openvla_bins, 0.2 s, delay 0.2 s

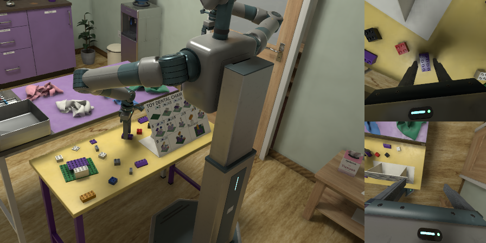R 167 -444 1964, -9 84 54, 72 -32 62, 128. L -318 74 1890, -9 84 54, -11 53 -84, 52. Base. Camera 1134, 9 -84 -54

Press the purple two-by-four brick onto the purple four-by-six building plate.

128 128 128 128 128 128 255 128 129 128 128 128 128 104 128 128 128
